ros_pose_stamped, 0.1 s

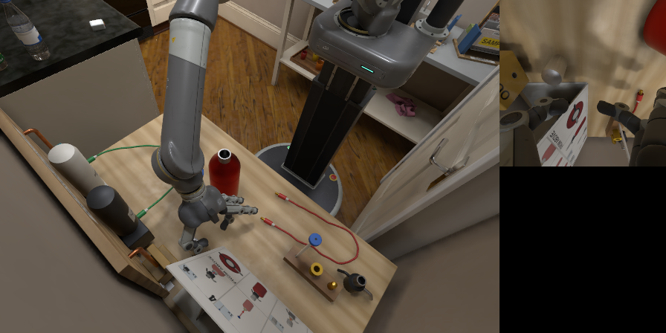R 670 24 83, 4 37 -93, -99 11 0, 46, tips 0 -35 158, 30 125 157, 0 34 160, -30 124 157. Camera 816 195 792, -46 -29 -84, -63 77 8
pose: {position: {x: 0.6697, y: 0.0244, z: 0.0828}, orientation: {x: -0.654, y: 0.733, z: 0.125, w: 0.142}}
gripper: {position: 0.0458}
thumb: {thumb_x: 0.0000, thumb_y: -0.0353, thumb_z: 0.1576}
index: {index_x: 0.0303, index_y: 0.1246, index_z: 0.1571}
middle: {middle_x: 0.0000, middle_y: 0.0338, middle_z: 0.1598}
ring: {ring_x: -0.0303, ring_y: 0.1245, ring_z: 0.1571}

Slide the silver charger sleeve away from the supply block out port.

pose: {position: {x: 0.6700, y: 0.0269, z: 0.0834}, orientation: {x: -0.654, y: 0.733, z: 0.125, w: 0.142}}
gripper: {position: 0.0461}
thumb: {thumb_x: 0.0000, thumb_y: -0.0355, thumb_z: 0.1576}
index: {index_x: 0.0303, index_y: 0.1248, index_z: 0.1573}
middle: {middle_x: 0.0000, middle_y: 0.0339, middle_z: 0.1597}
ring: {ring_x: -0.0303, ring_y: 0.1240, ring_z: 0.1569}
